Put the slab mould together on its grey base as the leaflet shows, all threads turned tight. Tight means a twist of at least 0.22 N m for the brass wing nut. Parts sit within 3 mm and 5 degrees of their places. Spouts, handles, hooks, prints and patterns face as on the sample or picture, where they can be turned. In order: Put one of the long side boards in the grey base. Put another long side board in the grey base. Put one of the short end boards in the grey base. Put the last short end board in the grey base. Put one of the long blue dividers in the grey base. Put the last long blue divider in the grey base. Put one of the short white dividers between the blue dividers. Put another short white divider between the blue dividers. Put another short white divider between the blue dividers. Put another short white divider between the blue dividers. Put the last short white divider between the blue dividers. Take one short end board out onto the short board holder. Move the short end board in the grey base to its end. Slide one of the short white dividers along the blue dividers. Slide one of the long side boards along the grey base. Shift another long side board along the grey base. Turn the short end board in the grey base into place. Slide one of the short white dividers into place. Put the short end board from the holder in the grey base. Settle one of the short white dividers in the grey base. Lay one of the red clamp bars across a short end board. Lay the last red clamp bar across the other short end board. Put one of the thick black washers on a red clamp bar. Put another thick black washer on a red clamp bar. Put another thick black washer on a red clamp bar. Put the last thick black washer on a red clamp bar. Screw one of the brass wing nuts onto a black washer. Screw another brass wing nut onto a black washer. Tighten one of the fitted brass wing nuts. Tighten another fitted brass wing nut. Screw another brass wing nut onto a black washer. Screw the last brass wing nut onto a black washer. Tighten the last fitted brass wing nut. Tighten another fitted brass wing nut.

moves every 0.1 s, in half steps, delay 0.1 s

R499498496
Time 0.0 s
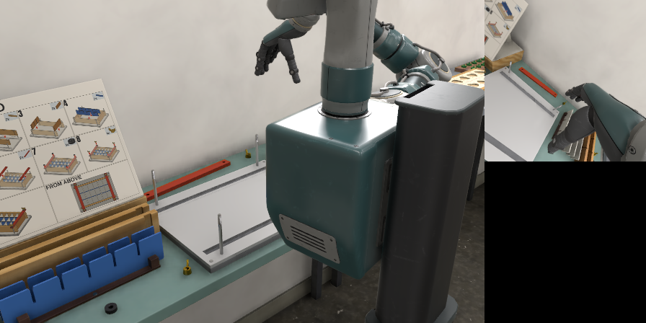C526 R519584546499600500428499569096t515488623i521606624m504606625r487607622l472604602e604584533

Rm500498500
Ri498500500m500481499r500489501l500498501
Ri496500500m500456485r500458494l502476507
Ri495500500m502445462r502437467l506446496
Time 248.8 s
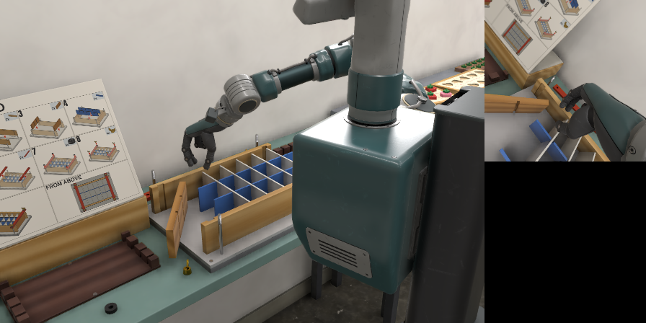C526 R467635529492600500412493546027t515526625i523567626m506568625r490540566l478539560e574570535

R458508400504458492500e433484494
R462508407503458495500e443486493
R470512417501462496500
R478512436501470496500
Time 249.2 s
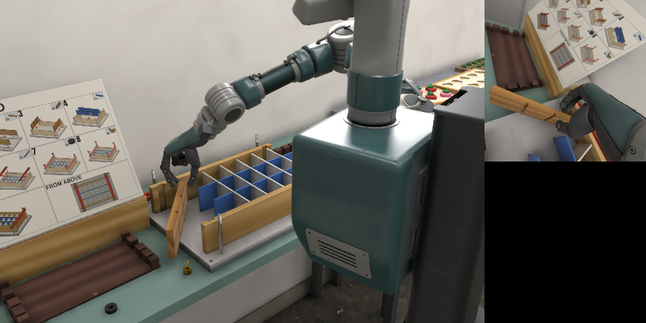C526 R459637509497600501402497517025t515527625i523567626m506567625r490540566l478539560e560567534

R484512455501478496500
R492510473499488498500
R496508489500494500500
R501504496
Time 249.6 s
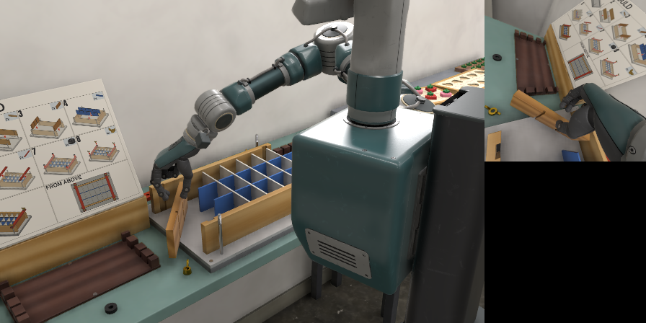C526 R456640501500600501400500503025t515527625i523567626m506567625r490540566l478539560e553567533

hold
hold
hold
R499502498
R499508498
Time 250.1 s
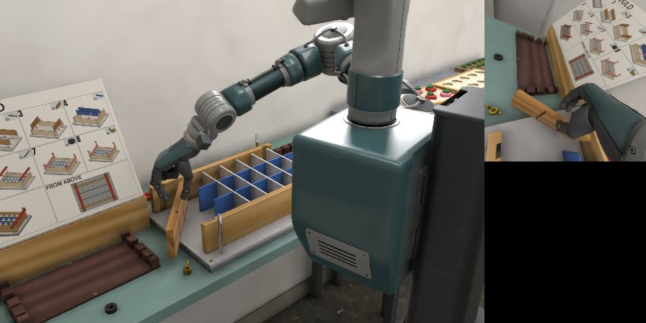C526 R456640501499600501400499503025t515527625i523567626m506567625r490540566l478539560e552567533

R501514497
R501518497
R501522497
R501524497
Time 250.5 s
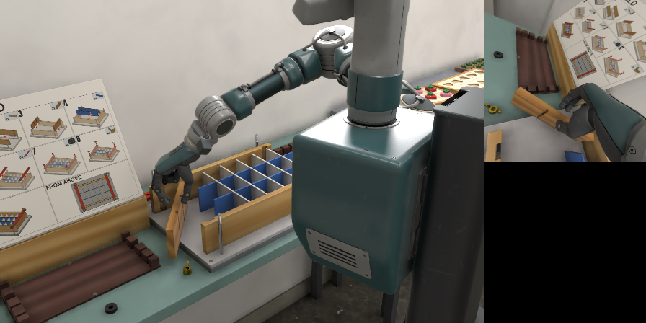C526 R456644501499600501400499503025t515527625i523567626m506567625r490540566l478539560e552569533

R500522500
R500520500
R501516497
R501510496
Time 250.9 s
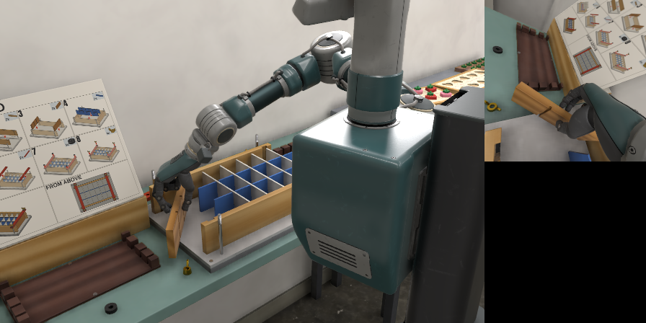C526 R456649501500600501400500503025t515527625i523567626m506567625r490540566l478539560e551572533

hold
hold
hold
Rt500508500i498491500m498493500
hold
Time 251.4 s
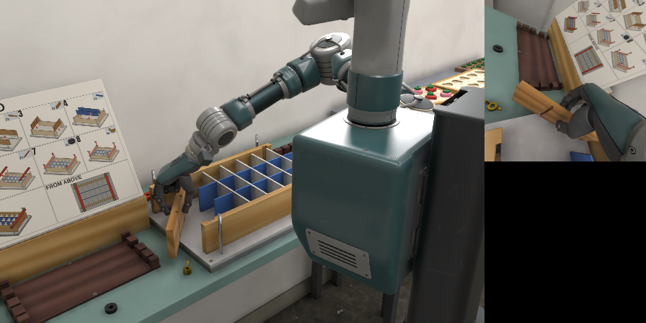C526 R456650501499600501400499503025t515527625i523567626m506567625r490540566l478539560e551573534

hold
Rt501505499i499496499
Rt501508498i499495498m500498500
Rt501511497i498494497m500497500
Rt501513496i498492496m500496499
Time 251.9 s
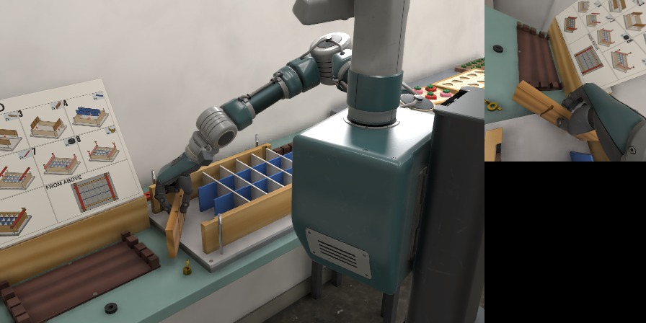C526 R456650501499600501400499503013t515533625i521560626m504561626r490540566l478539560e551573534

Rt501514495i499491496m500495498
Rt502516495i500489497
Rt502517494i501487497m501494497
hold
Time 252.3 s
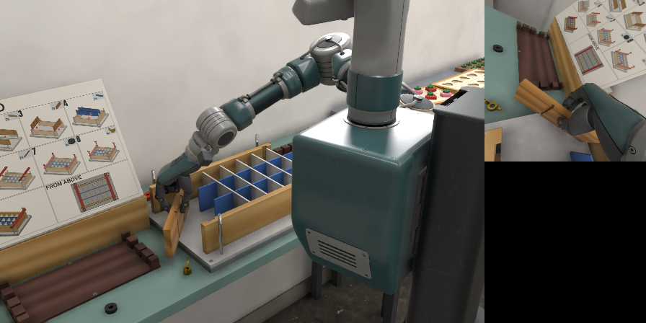C526 R456650501499600501400499503011t515534625i520560625m504560626r490540566l478539560e551573534

hold
R499494498
R499488498e502488499
R501474497e506478498
